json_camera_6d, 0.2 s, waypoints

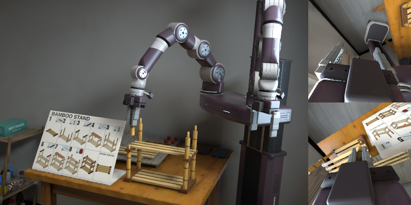R -100 89 1687, -16 99 4, -79 -15 60, 19. L 414 106 1441, -5 98 18, -45 -19 87, 94. Base. Camera 695, 5 -98 -19
{"right": {"position": [-0.100, 0.089, 1.687], "rotation": [-0.594, -0.064, -0.802, -0.789, -0.146, 0.596], "gripper": 0.019}, "left": {"position": [0.414, 0.106, 1.441], "rotation": [-0.890, 0.041, -0.453, -0.453, -0.186, 0.872], "gripper": 0.094}, "base": [0.000, 0.000, 0.000]}

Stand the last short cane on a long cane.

{"right": {"position": [-0.111, 0.101, 1.679], "rotation": [-0.573, -0.070, -0.816, -0.804, -0.142, 0.577], "gripper": 0.000}, "left": {"position": [0.415, 0.106, 1.442], "rotation": [-0.894, 0.046, -0.445, -0.445, -0.193, 0.874], "gripper": 0.094}, "base": [0.000, 0.000, 0.000]}
